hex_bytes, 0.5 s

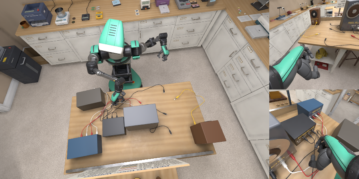R -174 971 328, 31 93 -22, -87 19 -46, 15, tips 17 26 106, 17 68 107, 6 44 74, -10 40 66, -22 39 59. L 213 987 792, -36 88 -31, -65 0 76, 17, tips 17 -24 106, 17 -70 108, 6 -43 75, -10 -40 66, -21 -39 60. Base. Camera 1110, -5 90 43, 100 5 0

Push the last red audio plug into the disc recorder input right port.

800800800800800800D77800800800800800800800800800800800800800800800800800800800800800D258008008008008008008008008008008008008008008005EDAFF800
